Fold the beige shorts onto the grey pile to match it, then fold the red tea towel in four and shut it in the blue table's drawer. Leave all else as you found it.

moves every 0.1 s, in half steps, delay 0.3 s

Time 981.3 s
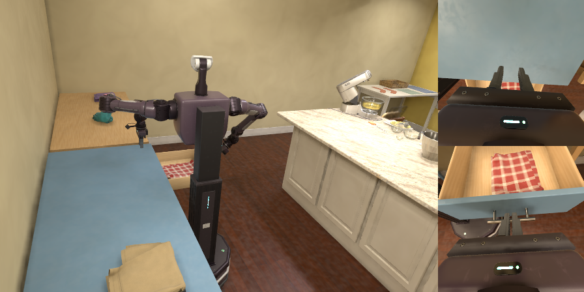C525 R508776772429563470461500592004e584666751 L383737723499600501461499592032e355644660

R500500498500500500500
L501500498
hold
R495498495
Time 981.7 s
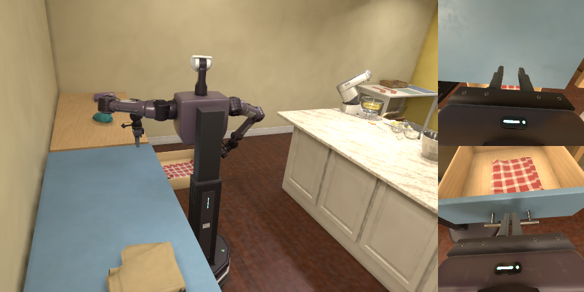C525 R505779771424557469461499592004e580673752 L378736722500600500462500592032e355644656

R483500492e492500508
R477500489
R477498489
R479498489
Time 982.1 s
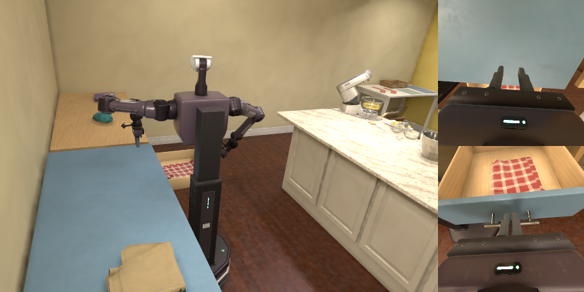C525 R504779771424557469462500592004e580673752 L378736722500600500462500592032e355644656

R481500488
R477498489
R470498487
R463498483
